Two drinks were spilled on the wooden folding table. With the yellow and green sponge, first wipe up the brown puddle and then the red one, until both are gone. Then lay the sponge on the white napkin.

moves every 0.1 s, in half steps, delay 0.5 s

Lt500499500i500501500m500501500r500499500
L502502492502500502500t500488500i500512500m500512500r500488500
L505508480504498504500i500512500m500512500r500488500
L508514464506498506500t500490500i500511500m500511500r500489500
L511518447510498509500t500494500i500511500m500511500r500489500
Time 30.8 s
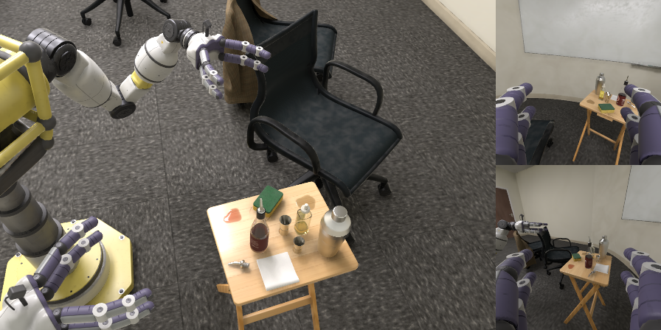C550 R428703347574511566567498426202t529383735i529616735m471616735r471384735e288781282 L497706527573507432433492426202t529617735i529383734m471383734r471617734e358789584

L513522435513498511500t500495500i500511500m500511500r500489500
L514526425515496511500t500494500i500511500m500511500r500489500
L516530423515496513500t500493500i500511500m500511500r500489500
L516530421515498513500t500492500i500511500m500511500r500489500e563474517
L516530423515498513500t500492500i500511500m500511500r500489500e569474511
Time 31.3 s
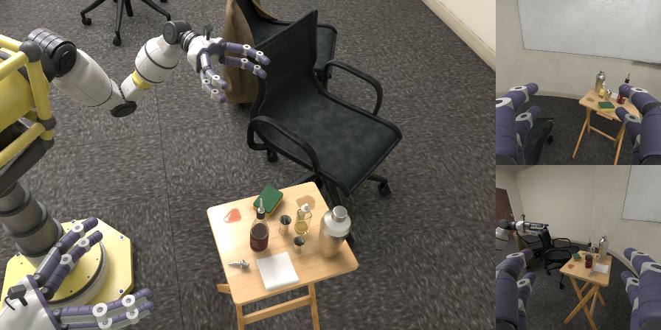C550 R428703347574511566567498426202t529383735i529616735m471616735r471384735e288781282 L498708523574511433434493426183t529604735i529396735m471396735r471604735e359788585

L516530419515498513500t500492500i500511500m500511500r500489500e574472506
L516530419513498511500t500491500i500512500m500512500r500489500e576472502
L516530423513500511500t500491500i500510500m500510500r500490500e576474496
L516532423511500511500t500491500i500505500m500505500r500495500
L516530423511500511500t500491500i500503500m500503500r500497500
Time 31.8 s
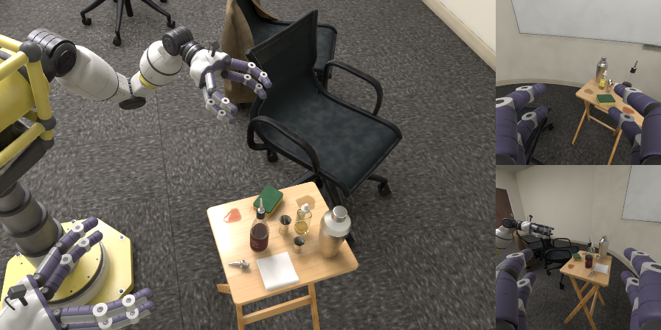C550 R428703347574511566567498426202t529383735i529616735m471616735r471384735e288781282 L502716502574528439437495422151t529592735i529415735m471415735r471585735e371783590

L516532421511498511500t500496500i500501500m500501500r500499500
L516532421509498512500t500495500i500513499m500513499r500487499e578486458
L516532419509500512500i500501500m500501500r500499500e573492446
L516534421508500510500t500496500i500498500m500498500e569494440
L516532423508500510500e563494437
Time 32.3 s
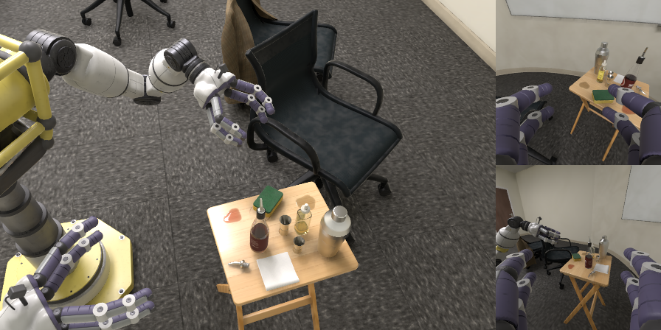C550 R428703347574511566567498426202t529383735i529616735m471616735r471384735e288781282 L507725481572542445440498420124t529578735i529429735m471429735r471571735e391776589

L516532421506500510500e557498429
L516530423506498510500e550498427
L516532425506498510500e546500426
L515526435504498508500e537500434
L509522445504500508500e527502445
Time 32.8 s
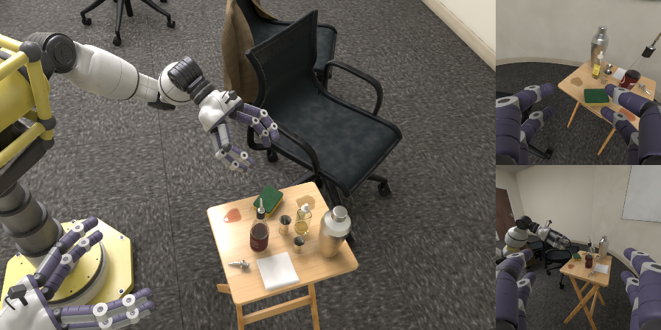C550 R428703347574511566567498426202t529383735i529616735m471616735r471384735e288781282 L511735460569554452443500418114t529571735i529432735m471432735r471568735e411773576

L508518458502500506500
L506512470502500504500
L503508482
hold
hold
